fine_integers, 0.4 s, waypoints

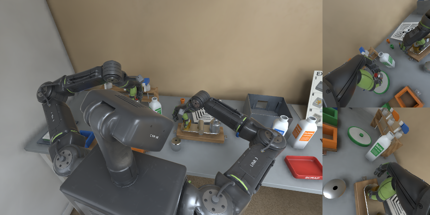R 500 -13 84, 0 -1 -100, 49 87 -1, 53, tips 17 14 125, 24 82 125, 6 82 125, -10 40 66, -21 39 60. L 406 180 253, 0 -1 -100, -100 0 0, 18, tips 15 -28 124, 23 -61 125, 6 -61 125, -10 -43 56, -22 -41 51. Base. Camera -156 -188 716, 72 32 -61, 36 -93 -5
50019,-1262,8424,8024,30306,-140,5316,1732,1380,12452,2411,8178,12507,634,8213,12471,-973,3982,6613,-2107,3900,5972,40645,18038,25305,22150,-22166,19,1776,1465,-2817,12441,2335,-6059,12548,627,-6127,12506,-1042,-4294,5588,-2187,-4137,5116,0,0,0

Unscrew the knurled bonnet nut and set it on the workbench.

50804,-4291,8753,8031,30336,-146,4849,1517,1213,12456,2411,7395,12565,632,7525,12528,-977,3973,6579,-2084,3891,5977,40697,18008,25314,22154,-22176,4,254,1561,-4608,11943,2244,-5005,12163,579,-5304,12142,-1065,-4328,5560,-2145,-4133,5117,4,5,2
